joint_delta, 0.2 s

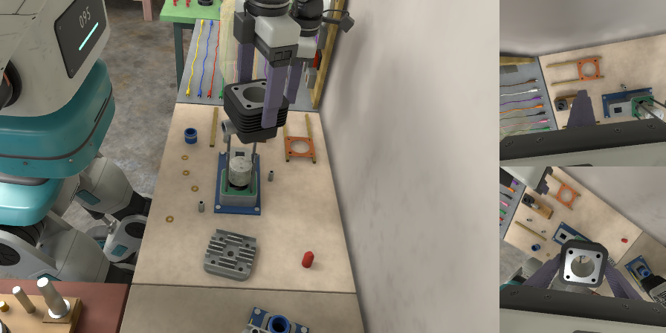R joints 140 13 -127 87 -39 78 26, 449 -73 258, 0 0 -100, 43 -90 0, 93. L joints 114 21 -118 76 -64 79 -133, 540 130 139, 0 0 -100, 0 -100 0, 0. Torso joints 279. Base. Camera 417 -621 644, 4 71 -70, 100 2 8

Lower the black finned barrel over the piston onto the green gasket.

R508498492537504470679488 L501501500501500501500500 T499 B500500500
